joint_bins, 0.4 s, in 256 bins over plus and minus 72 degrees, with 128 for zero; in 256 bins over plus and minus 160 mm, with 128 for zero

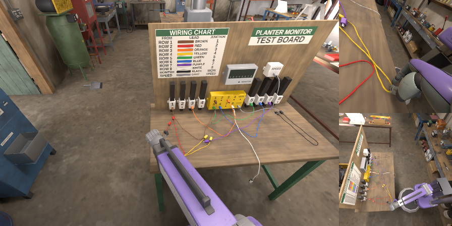R joints -16 76 40 -18 -104 156, 486 50 873, 11 -2 -99, -74 -67 -7, 0, tips 16 39 121, 16 58 121, 6 35 85, -8 30 75, -17 31 66. Torso joints 705. Base. Camera 38 155 1692, 73 -14 -67, -19 -98 0

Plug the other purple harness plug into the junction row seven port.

130 130 122 127 127 125 0 131 151 117 131 112 122 128 127 125 128 128 126 128 128 128 128 128 128 128
